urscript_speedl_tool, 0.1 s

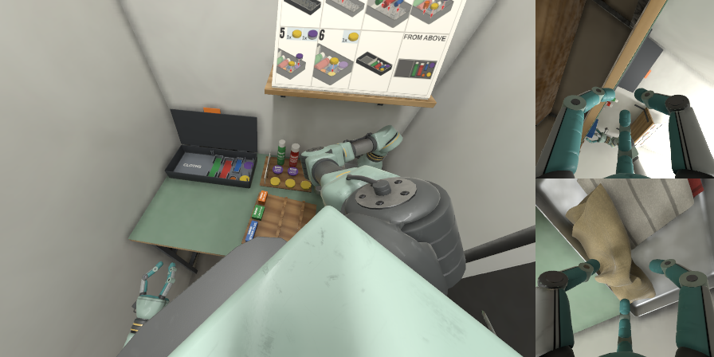R 407 658 502, 1 100 2, 94 -1 34, 79, tips 0 -48 147, 41 24 147, -41 24 147. L -362 727 158, 12 0 99, -87 -49 10, 33, tips 0 25 147, 21 -12 147, -22 -12 147. Base. Head -42 52. Camera 1539, 0 79 61, 100 0 0

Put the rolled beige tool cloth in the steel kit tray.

speedl(in_tool([-0.005, 0.000, 0.049, 0.00, 0.00, 0.00]), a=5) # right
rq_move(111) # right
set_thumb([0.000, 0.000, 0.000]) # right
set_index([0.000, 0.000, 0.000]) # right
set_middle([0.000, 0.000, 0.000]) # right
speedl(in_tool([0.000, 0.000, 0.000, 0.00, 0.00, 0.00]), a=5) # left
rq_move(195) # left
set_thumb([0.000, 0.000, 0.000]) # left
set_index([0.000, 0.000, 0.000]) # left
set_middle([0.000, 0.000, 0.000]) # left
set_base([0.000, 0.000, 0.00])
set_head([0.00, 0.00])
